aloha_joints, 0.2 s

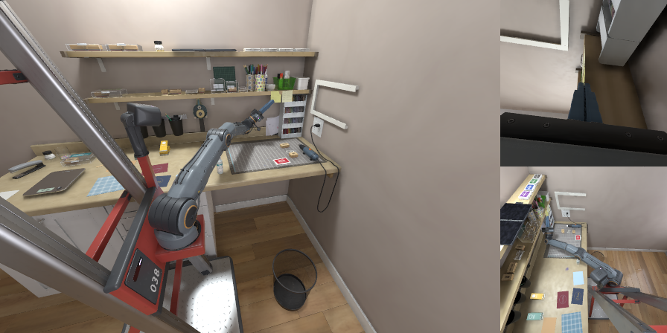R joints -62 69 37 43 -76 -59, 706 744 1104, 78 7 62, -6 100 -4, 1. Torso joints 418. Camera 262 -495 1351, 19 84 -51, 97 -23 -1
[-1.079, 1.201, 0.646, 0.746, -1.320, -1.029, 0.01, 0.418]

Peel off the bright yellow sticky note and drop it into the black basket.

[-1.078, 1.201, 0.648, 0.747, -1.321, -1.027, 0.00, 0.418]
